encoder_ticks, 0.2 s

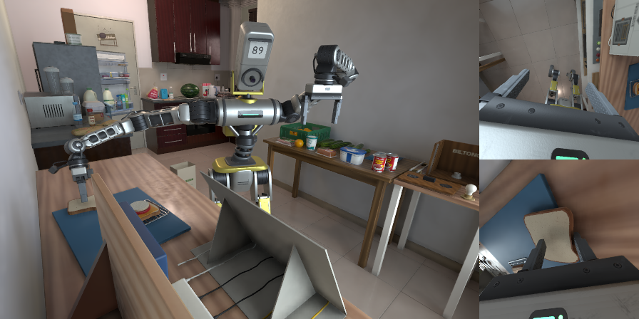R joints 113 117 -119 66 -73 69 18, 199 -690 32, 39 12 -91, -87 -28 -41, 54. L joints 137 32 -111 88 -52 97 -129, 426 150 368, 0 0 -100, 0 -100 0, 110. Torso joints 437. Base. Camera 1183 -336 517, -91 25 -33, 25 97 3
3333,3380,691,2802,1221,2835,2254,54,3604,2408,782,3049,1460,3156,585,110,437,0,0,2048

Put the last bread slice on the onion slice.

3330,3392,726,2806,1239,2855,2245,54,3604,2408,782,3048,1460,3156,585,110,437,0,0,2048
